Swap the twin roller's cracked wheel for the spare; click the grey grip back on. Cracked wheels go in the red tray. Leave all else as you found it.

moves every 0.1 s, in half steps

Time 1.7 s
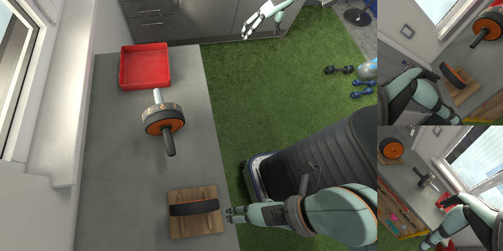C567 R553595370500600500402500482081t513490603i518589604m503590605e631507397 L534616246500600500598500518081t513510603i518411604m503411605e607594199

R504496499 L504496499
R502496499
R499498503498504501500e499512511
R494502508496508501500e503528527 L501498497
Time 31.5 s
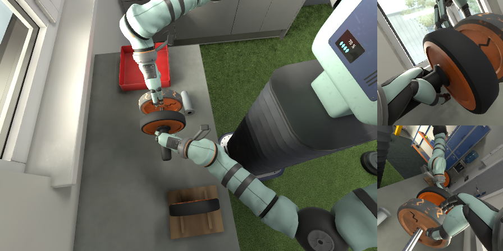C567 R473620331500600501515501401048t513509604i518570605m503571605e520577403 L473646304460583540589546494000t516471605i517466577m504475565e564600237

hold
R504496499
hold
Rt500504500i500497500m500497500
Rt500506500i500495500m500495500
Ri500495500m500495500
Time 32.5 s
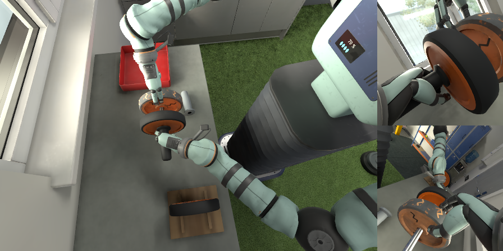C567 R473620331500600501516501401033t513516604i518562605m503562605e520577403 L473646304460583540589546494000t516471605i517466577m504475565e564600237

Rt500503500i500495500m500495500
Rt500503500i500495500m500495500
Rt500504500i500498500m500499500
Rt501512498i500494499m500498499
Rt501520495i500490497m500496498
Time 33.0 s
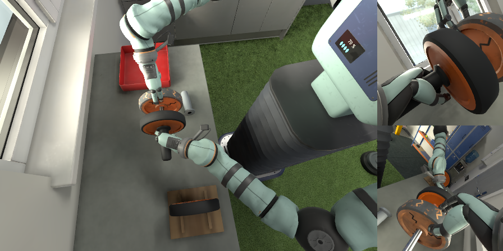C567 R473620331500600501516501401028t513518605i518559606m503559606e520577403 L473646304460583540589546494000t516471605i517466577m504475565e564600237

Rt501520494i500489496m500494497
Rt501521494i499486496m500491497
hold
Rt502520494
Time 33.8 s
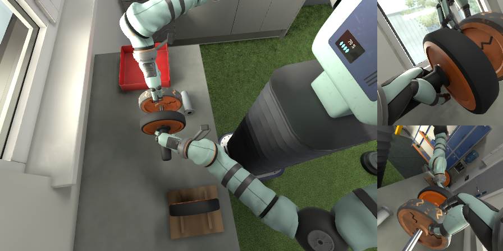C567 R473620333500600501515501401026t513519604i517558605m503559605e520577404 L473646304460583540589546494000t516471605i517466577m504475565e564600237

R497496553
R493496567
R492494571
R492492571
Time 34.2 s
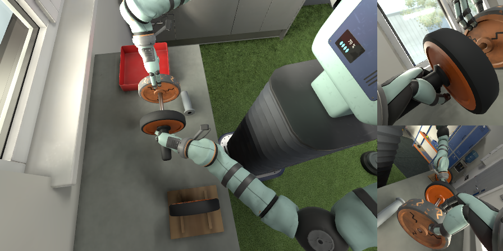C567 R470620348500600501516501401026t513519604i517559605m504559605e523577412 L473646304460583540589546494000t516471605i517466577m504475565e564599237

R494486564507496502500
R496478556512490507500
R496472543520486513500
R495470533525482515500
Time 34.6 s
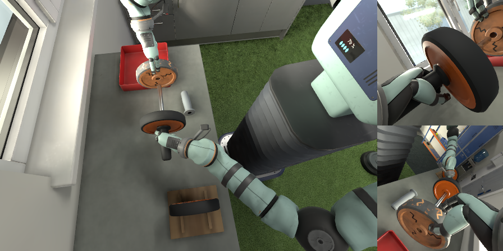C567 R468616360493599512523513404027t513519604i517558605m504559605e524573417 L473646304460582540589546494000t516471605i517465576m504475565e564600237

R491482532527480515500
R485500534530480516500 L504494499
R482510537530480516500
R482512537528480517500
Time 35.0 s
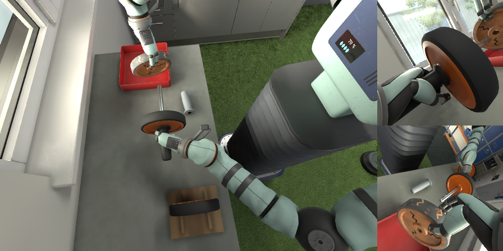C567 R464616368480594528533534412027t513519604i517558605m504559605e523569416 L473646304460582540589546494000t516471605i517465576m504475565e564600237

R482514537528480517500
R484514538528480517500
R484512538528480517500
R482514539528480517500
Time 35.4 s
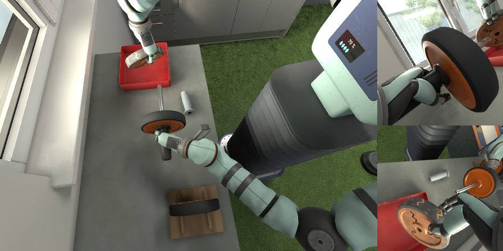C567 R458621378461581543541557429027t513519604i517559605m504559605e523569416 L473646304460582540589546494000t516471605i517465576m504475565e564600237

R482516539528480517500
R482514539528480517500
R482514539528480517500
R482516539528480517500
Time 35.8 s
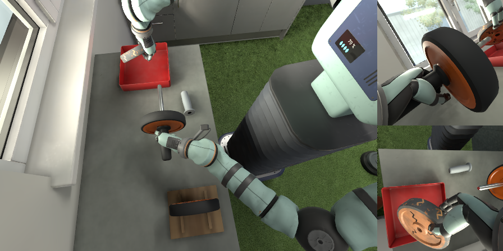C567 R453625387445566552543575449027t513519604i517559605m504559605e523571416 L473646304460582540589546494000t516471605i517465576m504475565e564600237

R484522538528480517500
R486530537525480515500
R491546526519486513500
R496560514511492509500t500520494i500486496
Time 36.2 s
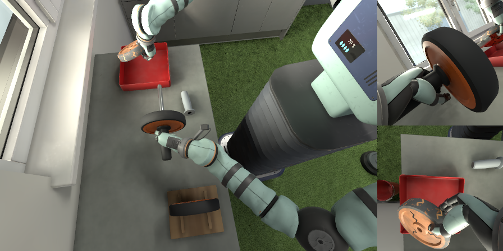C567 R449634394433551554540586467027t513519604i517559605m504559605e525576417 L473646304460582540589546494000t516471605i517465576m504475565e564600237

R499564504
R504562499
R511554495
R516546489
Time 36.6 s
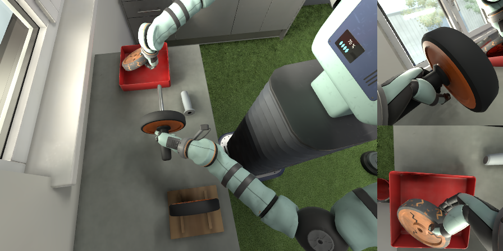C567 R449647394432550554539586469027t512519604i517558605m504559605e526583414 L473646304460582540589546494000t516471605i517465576m504475565e564600237

R519540486500500500500
R519536488499500498500
R516532489496500495500
R512526492493500490500
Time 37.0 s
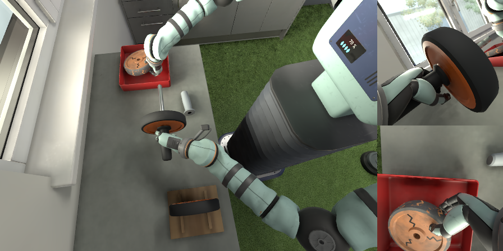C567 R452655392433552553541586468027t512520604i517559606m504560606e527587412 L473646304460582540589546495000t516471605i517465576m504475565e564600237

R509520495491500490500
R507516496491500492500
hold
R504500501496500495500t503520495m500489495
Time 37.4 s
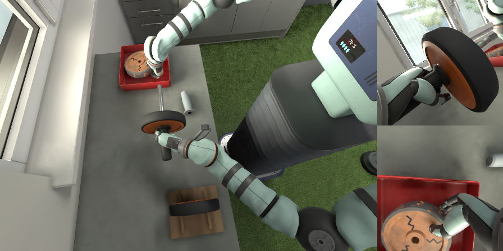C567 R453658391434555552543583465029t511519604i517560606m504560607e527589410 L473646304460582540589546494000t516471605i517465576m504475565e564600237

hold
hold
R502500499t503516497i500488497m500492497
Rt501505499i500496499m500497499
R502498501t500499500i500501500m500501500
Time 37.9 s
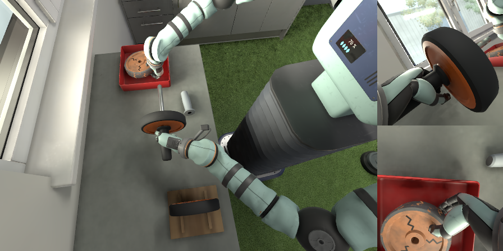C567 R453658391435556552543583465030t512518604i518561606m503561607e527589410 L473646304460582540589546495000t516471605i517465576m504475565e564600237

Rt500499500i500501500m500501500
Rt500499500i500501500m500502500
Rt500498500i500502500m500502500
Rt500495500i500506499m500507499
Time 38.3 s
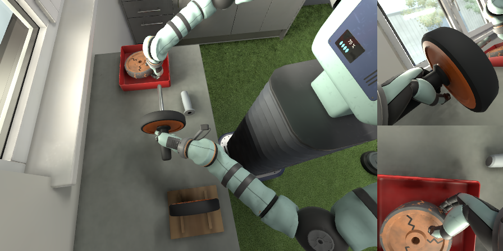C567 R453659391436557551545582464036t512515604i518564606m503564607e527589410 L473646304460582540589546494000t516471605i517465576m504475565e564600237

Rt501490501i500510499m500510499
Rt501493501i500509499m500507499
Rt501497500m500503499
Ri500501500
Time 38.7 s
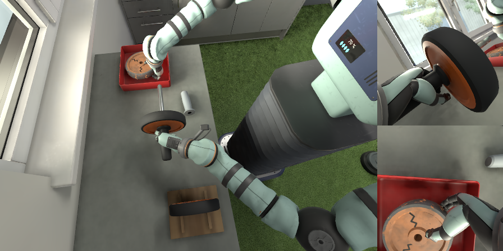C567 R453658391436557551545582464051t512508604i518574605m503570605e527588410 L473646304460582540589546494000t516471605i517465576m504475565e564600237

R505496496499500496500i500498500
R509494495496500495500i500497500
R510490493494500493500e494492502 L504494499
R512490492493500492500e494490500
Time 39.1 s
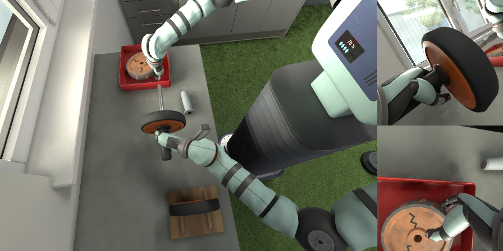C567 R454658391438561549548579462051t513508604i518572605m503571605e527588411 L473646304460582540589546494000t516471605i517465576m504475565e564600237

R512490492493500490500i500498501
R512488492493500490500 L506494498
R512488492491500490500i500498500m500499500 L515504500
R510482493493500492500 L525512501
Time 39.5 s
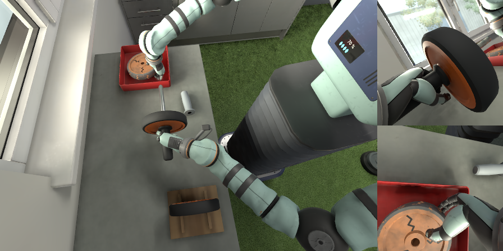C567 R456657389443569545554572457050t513508604i518571606m503571605e526586411 L474647304460582540589546495000t516471605i517465576m504475565e565601237

R509456495496500495500 L535518504
R505426496 L541522505498502499500
R506408492498502499500 L543528506
R509402481495504497500 L542528506
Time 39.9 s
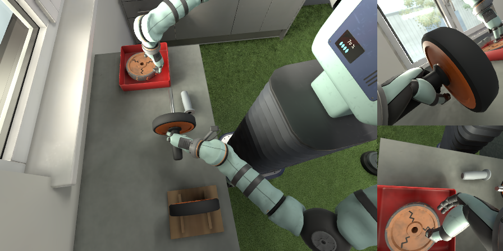C567 R457641387445571544555570455049t513508604i518570605m503571605e526580416 L483653306461583539589545493000t516471605i517465576m504475565e570606236

R518416455488510495500i500501500 L537522504
R523432431481518491500 L530516502500502500500e515512500
R529448414478522490500 L517508501e504502499
R534458409476524488500 L506500498500500500500
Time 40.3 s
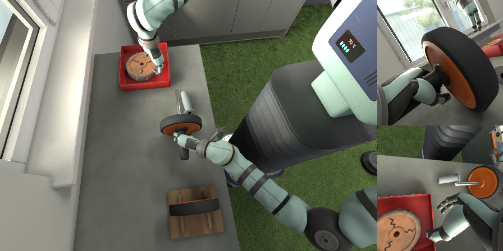C567 R463628372455580540552560439050t513508604i518571605m503571605e523574414 L487657306461583540589545492000t516471605i517465576m504475565e575610236

R533462407476524488500
R533462407474522489500
R535464408474522489500
R535464408474524489500
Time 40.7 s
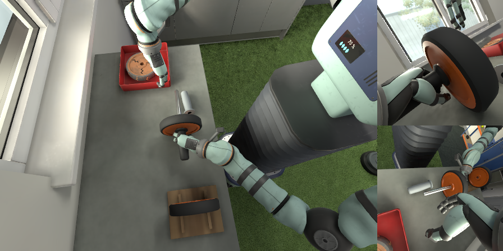C567 R470621351469590530544542421050t513508604i518571605m503571605e520572409 L487657306461583539589546493000t516471605i517465576m504475565e575610236

R535466406476522488500
R533470407478520490500 L504494499
R535474406479518492500
R537478406479516494500
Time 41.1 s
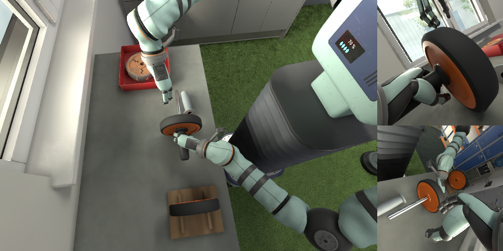C567 R476616333478595521535527410050t513508604i518571605m503571605e518572402 L487657306461583539589546493000t516471605i517465576m504475565e575610236

R537482406482514495500
R537484406484514496500
R537490406487512498500
R536494404487510500500
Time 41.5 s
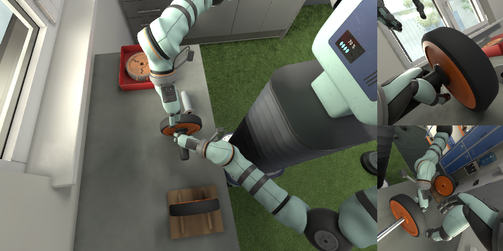C567 R485614309483598511525515404050t513508604i518571605m503571605e517574392 L487657306461583539589546493000t516471605i517465576m504475565e575610236

R538496403487508500500
R539496405489508499500
R538498403489508499500
R536498404490508501500
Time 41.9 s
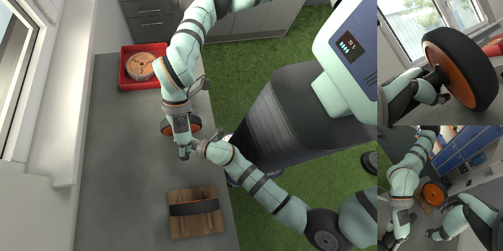C567 R493614287485599504519507402050t513508604i518571605m503571605e517575378 L487657306461583539589546493000t516471605i517465576m504475565e575610236

R537498406490506501500
R539498405490506501500
R539502405492506502500
R537504406495504504500 L502494501
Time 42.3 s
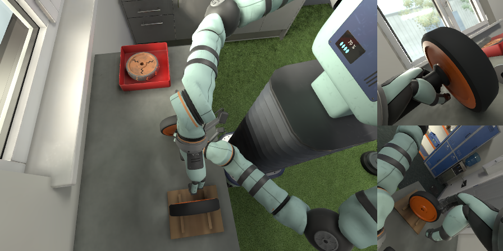C567 R501614265485599499514501401050t513508604i518571605m503571605e520575361 L487657306461583539589546493000t516471605i517465576m504475565e575610236

R535506408
R533508413497500503500
R527506436e531482437
R518504461e519478459
